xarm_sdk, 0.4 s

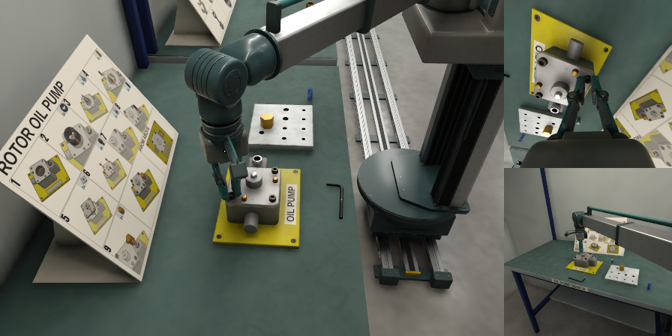R 616 800 948, -2 1 -100, 91 42 -1, 11. Base. Camera 504 1326 1477, 10 -74 -67, -99 -10 -3
arm.set_servo_cartesian([615.7, 800.1, 947.9, -179.3, -0.9, 115.0])
arm.set_gripper_position(95)
base.move(0.0, 0.0, 0.0)

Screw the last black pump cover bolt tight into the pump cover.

arm.set_servo_cartesian([616.3, 799.2, 948.2, -179.4, -0.9, 116.9])
arm.set_gripper_position(229)
base.move(0.0, 0.2, 0.0)
